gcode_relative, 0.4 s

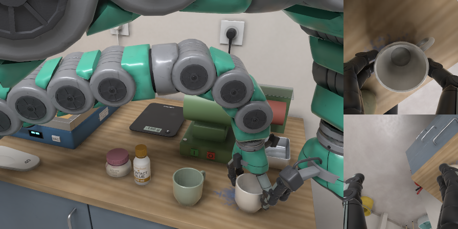R 468 -489 203, 0 0 -100, 39 92 0, 126, tips 0 -75 146, 12 74 147, -12 74 147. L 641 -314 47, 16 -6 -98, -35 -94 0, 78, tips 0 49 145, 12 -46 147, -12 -46 147. Camera 111 -533 550, 65 59 -48, 67 -74 0

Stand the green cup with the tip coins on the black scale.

T2 G91 G1 X-2.4 Y3.4 Z41.3 A0.0 B0.0 C0.0 S92.3
T2 M100 (thumb) 0.0 1.0 0.0
T2 M100 (index) 0.0 -2.2 0.1
T2 M100 (middle) 0.0 -1.8 0.1
